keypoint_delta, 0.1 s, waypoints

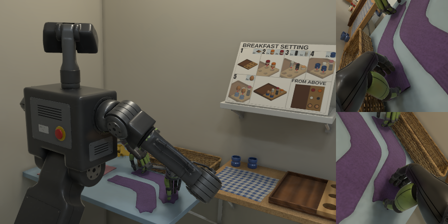R 20 680 1322, -1 100 2, 0 -2 100, 40, tips 15 19 125, 21 74 125, 4 75 126, -12 75 122, -27 77 109. L -135 682 1592, 11 99 11, -83 3 56, 40, tips 15 -19 124, 21 -74 125, 4 -74 125, -12 -75 122, -27 -77 109. Base. Camera 707, 1 23 97, 100 -2 0

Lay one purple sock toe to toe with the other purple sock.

R500505501500500502500501493t501499499i500499500m500500500r500500500l500500500 L501506500502499498494501503t500500500i500501500m500500500r500500500l500500500 B500500500
